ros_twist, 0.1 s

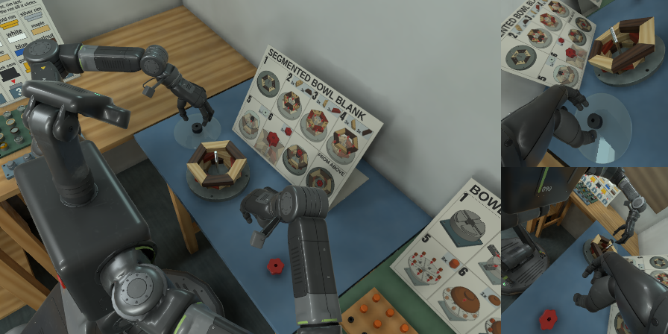R 328 -182 137, 1 0 -100, -14 99 0, 21, tips 15 22 125, 15 72 125, 7 44 74, -10 40 66, -22 39 59. L 428 277 59, 0 1 -100, -64 77 1, 48, tips 15 -15 125, 23 -78 126, 6 -78 125, -10 -40 66, -21 -39 59. Base. Camera 59 -530 931, 36 50 -79, 80 -59 -1

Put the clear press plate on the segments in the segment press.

right_twist: {linear: {x: 0.006, y: -0.036, z: 0.001}, angular: {x: 0.02, y: 0.00, z: -0.18}}
right_gripper: {position: 0.021}
right_thumb: {thumb_x: 0.000, thumb_y: 0.000, thumb_z: 0.000}
right_index: {index_x: 0.000, index_y: 0.000, index_z: 0.000}
right_middle: {middle_x: 0.000, middle_y: 0.000, middle_z: 0.000}
right_ring: {ring_x: 0.000, ring_y: 0.000, ring_z: 0.000}
right_little: {little_x: 0.000, little_y: 0.000, little_z: 0.000}
left_twist: {linear: {x: 0.000, y: 0.000, z: 0.000}, angular: {x: 0.00, y: 0.00, z: 0.00}}
left_gripper: {position: 0.048}
left_thumb: {thumb_x: 0.000, thumb_y: 0.000, thumb_z: 0.000}
left_index: {index_x: 0.000, index_y: 0.000, index_z: 0.000}
left_middle: {middle_x: 0.000, middle_y: 0.000, middle_z: 0.000}
left_ring: {ring_x: 0.000, ring_y: 0.000, ring_z: 0.000}
left_little: {little_x: 0.000, little_y: 0.000, little_z: 0.000}
cmd_vel: {linear: {x: 0.000, y: 0.000}, angular: {z: 0.00}}
